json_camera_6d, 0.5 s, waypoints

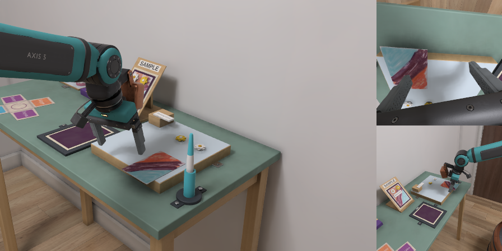R -163 45 964, 12 77 63, -91 -17 38, 103. Camera 514, 4 -90 -43
{"arm": {"position": [-0.163, 0.045, 0.964], "rotation": [-0.402, 0.612, -0.681, -0.908, -0.173, 0.381], "gripper": 0.103}}

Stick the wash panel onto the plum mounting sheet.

{"arm": {"position": [-0.125, 0.069, 0.911], "rotation": [-0.652, 0.576, -0.493, -0.733, -0.313, 0.604], "gripper": 0.103}}
